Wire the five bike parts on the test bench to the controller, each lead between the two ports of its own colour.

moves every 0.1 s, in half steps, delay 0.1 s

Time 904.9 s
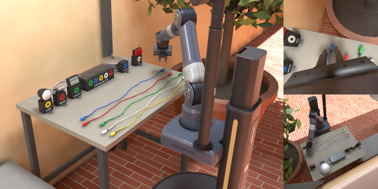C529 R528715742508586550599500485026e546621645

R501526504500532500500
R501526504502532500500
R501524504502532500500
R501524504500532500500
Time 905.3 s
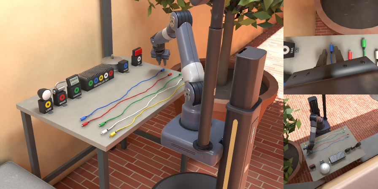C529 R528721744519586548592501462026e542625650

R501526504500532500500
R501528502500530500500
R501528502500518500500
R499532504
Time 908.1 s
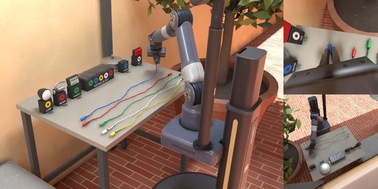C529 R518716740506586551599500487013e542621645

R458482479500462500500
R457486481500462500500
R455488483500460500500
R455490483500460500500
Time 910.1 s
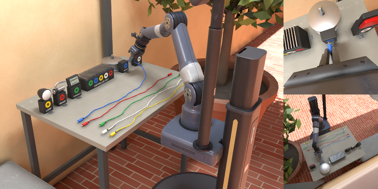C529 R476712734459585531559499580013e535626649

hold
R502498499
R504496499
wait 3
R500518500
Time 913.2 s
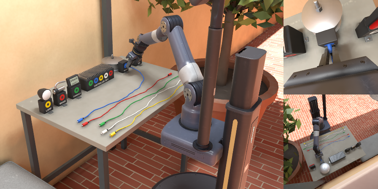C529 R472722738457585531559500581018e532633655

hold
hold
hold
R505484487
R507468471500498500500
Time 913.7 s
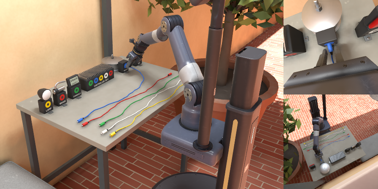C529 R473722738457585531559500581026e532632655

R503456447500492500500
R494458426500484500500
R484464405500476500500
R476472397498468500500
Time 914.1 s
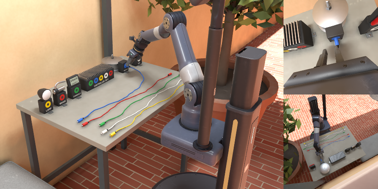C529 R473715727456585529554500584026e535625647

R472476390498464500500
R467482391500464500500
R467488393500464500500
R465490392500464498500
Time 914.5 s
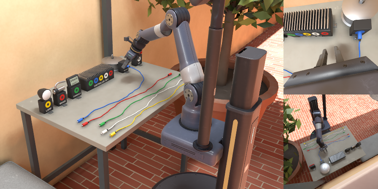C529 R467710705450585517532500595026e536618635

R465492394500464498500
R463494392498464500500
R463496392498464500500
R463498394500464500500
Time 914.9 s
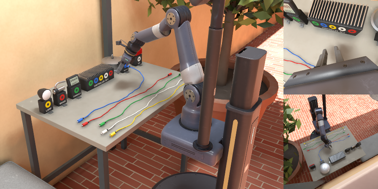C529 R458708681448586504505499600026e536614627

R463500394500464500500
R462500396498464500500
R461502393498464500500
R462504396500464500500
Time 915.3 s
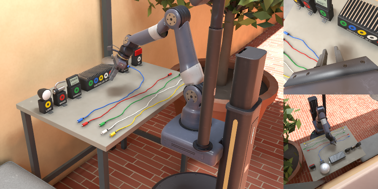C529 R450708658450586490478499598026e534613620

R462508396500464500500
R462508398498466500500
R460508397498464500500
R459510399500464500500
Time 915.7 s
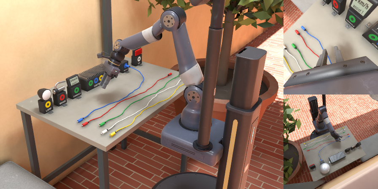C529 R441710636455586477453499588026e528614616

R459514399500466500500
R459514399500466500500
R461518400500466500500
R462520406498468500500
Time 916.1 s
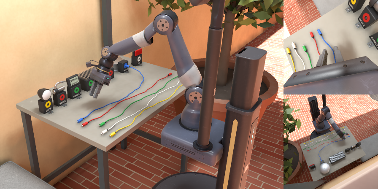C529 R431713613463587466432499573026e519617612

R465522417498472500500
R469524433500480500500
R477522451
R487518470
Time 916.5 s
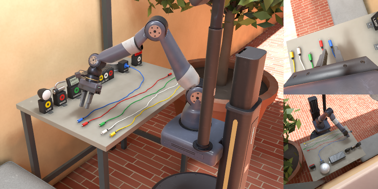C529 R423718595472587460418500557026e509623607

R495508486
hold
hold
hold
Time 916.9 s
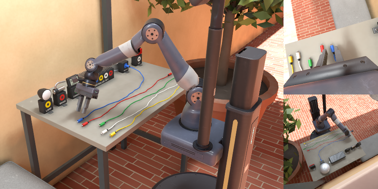C529 R421721591472587459418500557026e507625606

hold
hold
R501498502
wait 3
R500522498500496500500
R497544495
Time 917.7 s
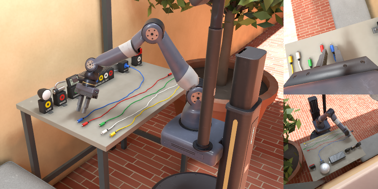C529 R420721591471587459418500557026e507625606

R497548495500496500500
R499538498
R500528500
R502518500
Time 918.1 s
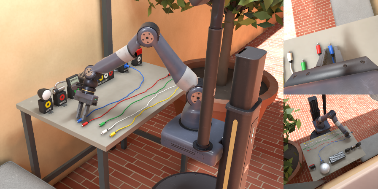C529 R419731591473587459416500555026e501629606

R502508500
hold
hold
R502504500500502500474
hold
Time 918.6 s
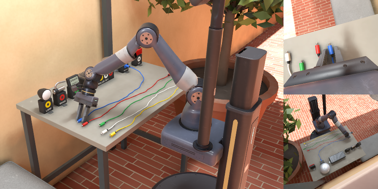C529 R419732591473587458416500555026e500630606

hold
hold
hold
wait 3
R499486506
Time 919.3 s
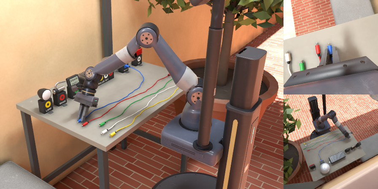C529 R419732591472587459417500555013e501630606

R497466514500504500500
R494446523500516500500
R496440532500528500500
R500440541500534502500
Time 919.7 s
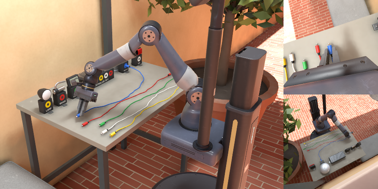C529 R418725594469587461421500562013e503627607

R502440548500536502500
R503442554502538500500
R506448559500538500500
R509454562500536500500
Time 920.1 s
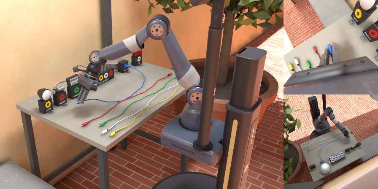C529 R419712605459587471441499581013e513621608

R512458567500538500500
R514464569500538500500
R516472570500536500500
R516476570502536500500
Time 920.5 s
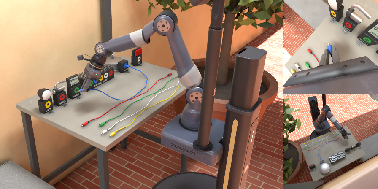C529 R421704619453586483466500594013e520617609

R517478572502538500500
R518482575500538500500
R518486577500538500500
R520492575500538500500
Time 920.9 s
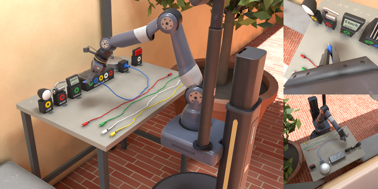C529 R425700635450586497494500600013e525615611

R521496573500536500500
R521498573502536500500
R520502575502538500500
R521508573500538500500
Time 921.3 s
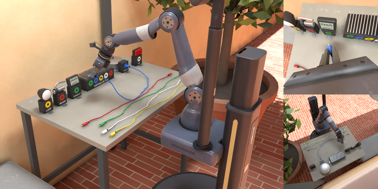C529 R429700651451586511522500598013e527614613

R521514573500538500500
R521520573502538500500
R519526571502536500500
R518530560500528502500
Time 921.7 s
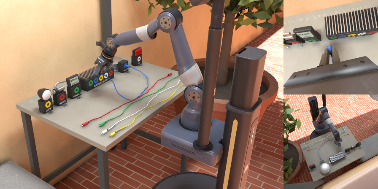C529 R433703667456586524548500588013e526615617

R516534553500520500500
R513530540500510500500
R508526527
R505514512
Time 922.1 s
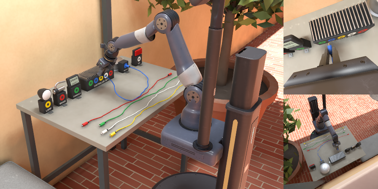C529 R436710677459586529558501581013e522618622

hold
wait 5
R502500499
hold
hold
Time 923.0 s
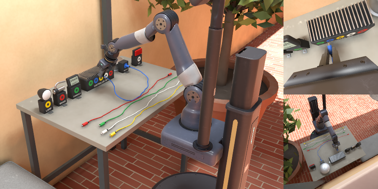C529 R436712678459586529558500581013e522619623

hold
R500516502
R497536503
R496542507
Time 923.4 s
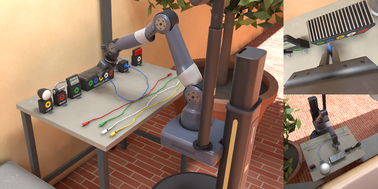C529 R436713678459586529558500581013e521619623

R494538507
R494528507
R494518507
R494506507
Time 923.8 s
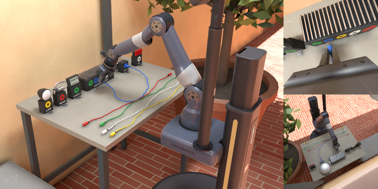C529 R435721679459586529558500581013e517623626

R492500506
R490498508
R485498511
R485498511
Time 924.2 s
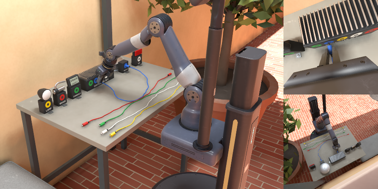C529 R432722681459586529558500581013e515625628

R483496512
R481496512
R480496514
hold
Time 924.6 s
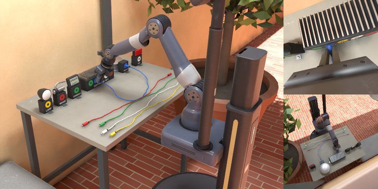C529 R431723682460587528558500581013e513626629

hold
R493496504
R498496500
R502496499
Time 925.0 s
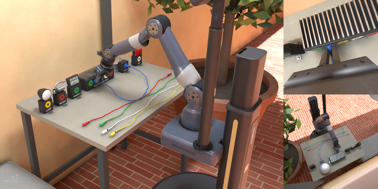C529 R431723683460587529558500581013e513626629

R505496497
hold
hold
R505496497500500500513
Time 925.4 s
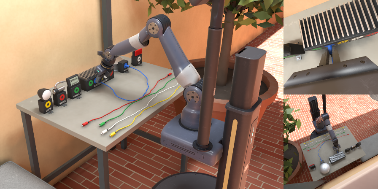C529 R431723683459586529558500581013e514626629

hold
hold
hold
hold
hold
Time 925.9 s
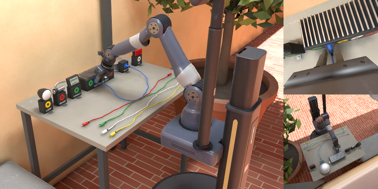C529 R431722682459586529558500581026e514625628

R509482490
R516464475500498500500
R519456457500488500500
R518460445500476500500
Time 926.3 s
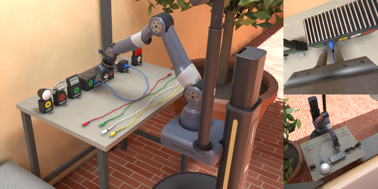C529 R433718678458586529557500582026e517623626

R515464432500466500500
R511470422500462500500
R510478420500460500500
R508484419500462500500
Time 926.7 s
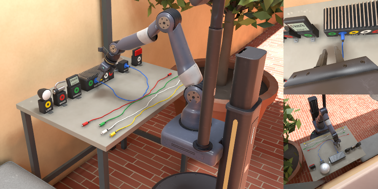C529 R436711663452586518534500594026e524617619

R504488419500462500500
R502492418498462500500
R502496416498462500500
R500496418500462500500
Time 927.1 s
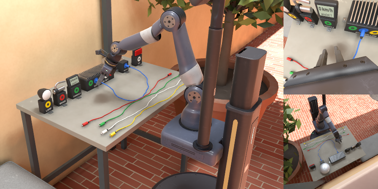C529 R436709645450586503506500600026e529613614

R500500418500460500500
R498500417498460500500
R498504415498462500500
R496506417500462502500
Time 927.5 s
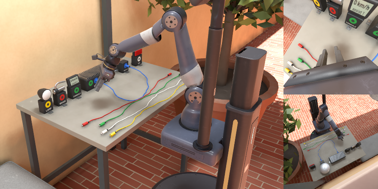C529 R435709627451586488477500597026e530613610

R496508417500460500500
R496510419500460500500
R494514418498460500500
R492516418498462500500
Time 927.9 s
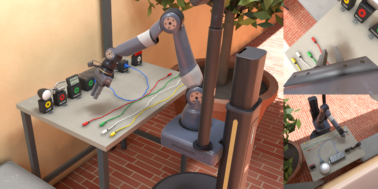C529 R434711609456586475449499586026e527613607

R489520419500462500500
R488522423500462500500
R488524433498466500500
R487526443498472501500
